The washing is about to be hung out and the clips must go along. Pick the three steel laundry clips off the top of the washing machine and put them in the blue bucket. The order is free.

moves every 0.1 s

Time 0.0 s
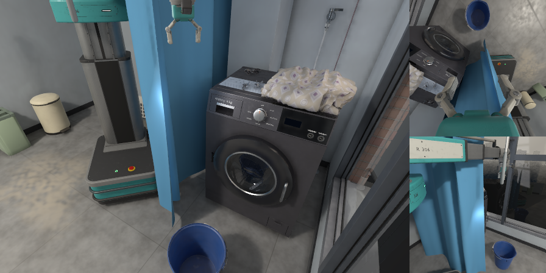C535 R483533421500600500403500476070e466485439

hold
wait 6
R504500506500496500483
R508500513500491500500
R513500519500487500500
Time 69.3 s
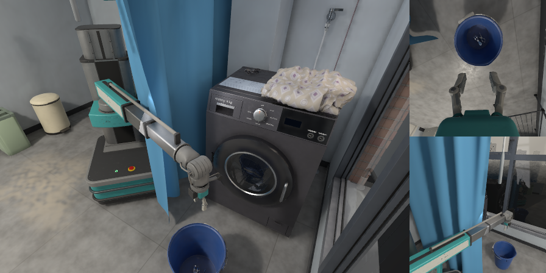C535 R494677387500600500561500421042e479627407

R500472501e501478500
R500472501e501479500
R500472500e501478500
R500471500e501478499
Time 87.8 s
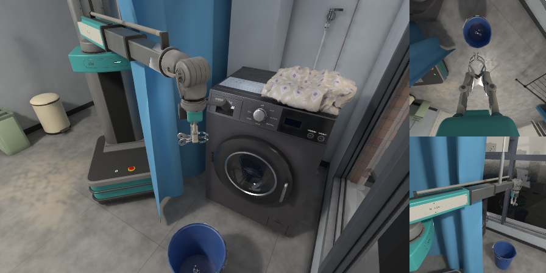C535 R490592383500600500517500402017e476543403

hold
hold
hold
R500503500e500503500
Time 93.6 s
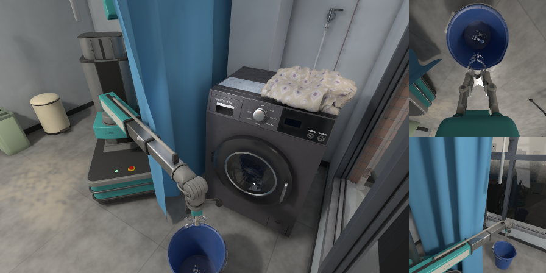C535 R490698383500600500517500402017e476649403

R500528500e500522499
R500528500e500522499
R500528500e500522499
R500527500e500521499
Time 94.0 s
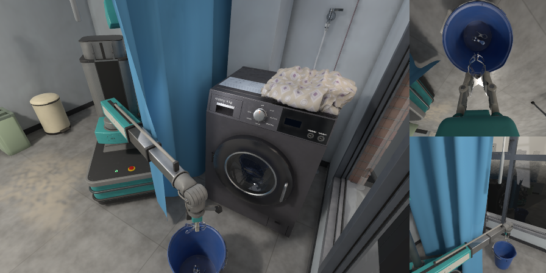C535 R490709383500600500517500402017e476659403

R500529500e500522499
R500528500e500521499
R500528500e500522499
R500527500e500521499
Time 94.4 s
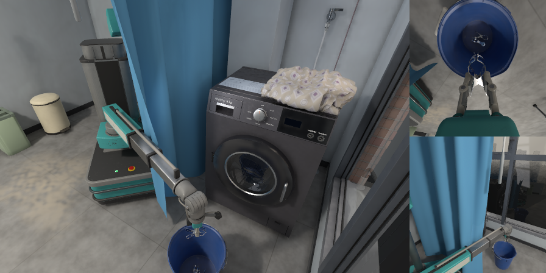C535 R490719383500600500517500402017e476669403

R500528500e500522499
R500527500e500521500
R500528500e500522500
R500528500e500522500
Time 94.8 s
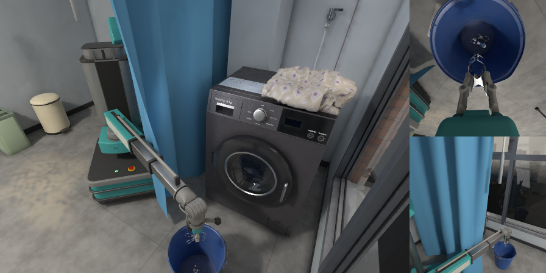C535 R490729383500600500517500402017e476679403

R500528500e500522500
R500527500e500521500
R500526500e500522500
R500523500e500522500
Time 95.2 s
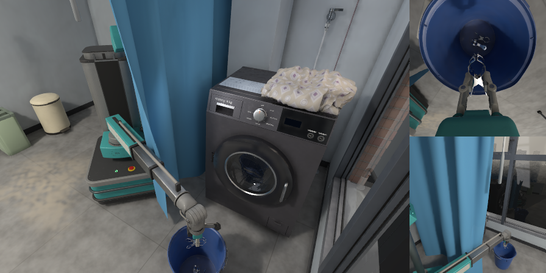C535 R490738383500600500517500402017e476689403

R500517500e500517500
R500509500e500509500
hold
hold
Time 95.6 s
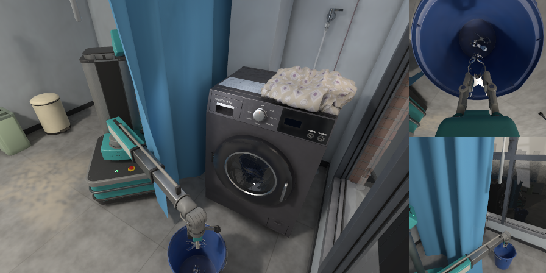C535 R490743383500600500517500402017e476694403

hold
R500500500500500500540
R500500500500500500540
R500500500500500500540
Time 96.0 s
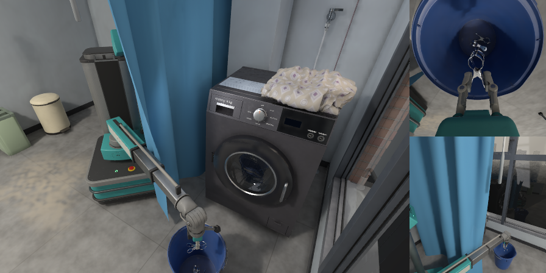C535 R490743383500600500517500402021e476694403

R500500500500500500540
R500500500500500500540
R500500500500500500535
hold
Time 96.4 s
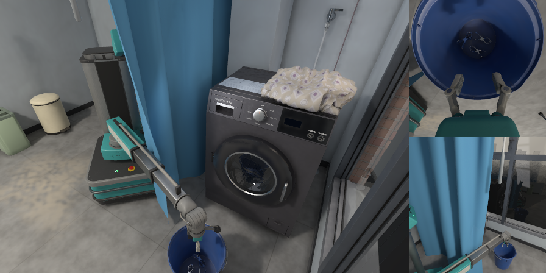C535 R490743383500600500517500402052e476694403

hold
hold
hold
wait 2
R500498500
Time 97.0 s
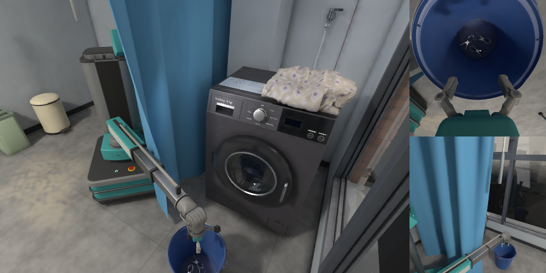C535 R490743383500600500517500402070e476694403

R500494500e500494500
R500486500e500487500
R500478500e500481500
R500472500e500478500
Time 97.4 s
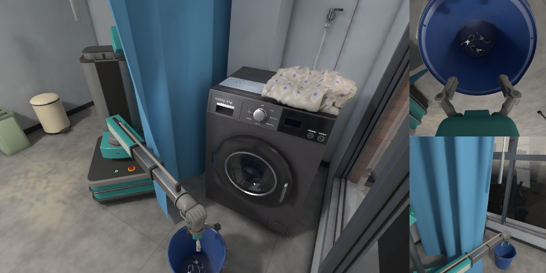C535 R490737383500600500517500402070e476689403

R500471500e500478500
R500471500e500478500
R500472501e500479500
R500471501e500479500
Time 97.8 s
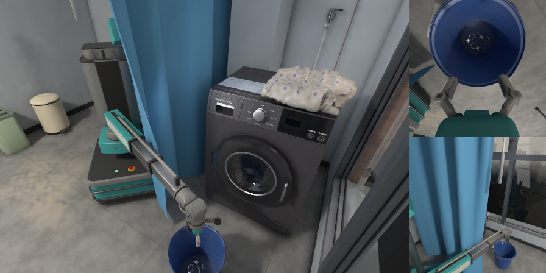C535 R490727383500600500517500402070e476678403

R500472500e500479499
R500475500e500478499
R500482500e500482499
hold
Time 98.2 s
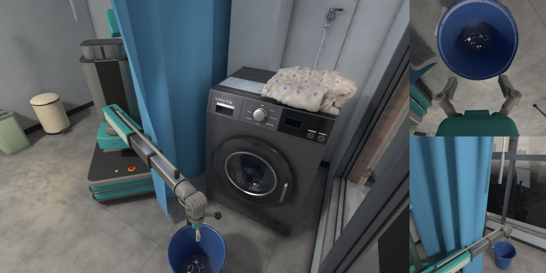C535 R490719383500600500517500402070e476669403

hold
hold
hold
hold
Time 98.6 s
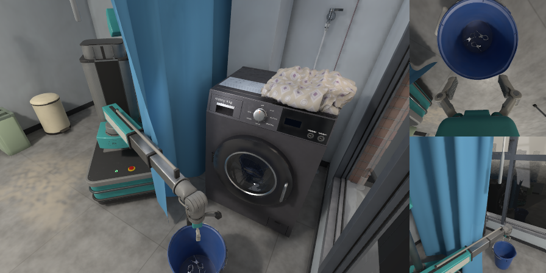C535 R490718383500600500517500402070e476669403

hold
hold
hold
hold
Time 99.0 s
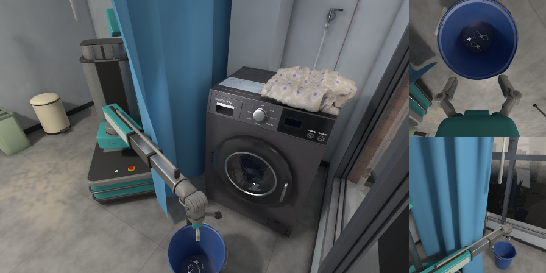C535 R490718383500600500517500402070e476669403

hold
hold
hold
hold
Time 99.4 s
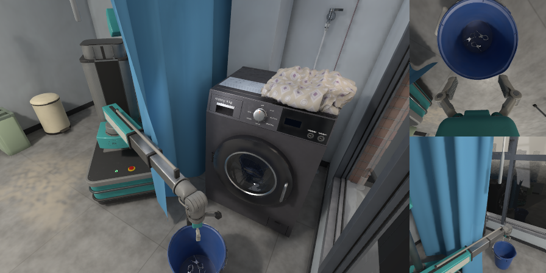C535 R490718383500600500517500402070e476669403

done
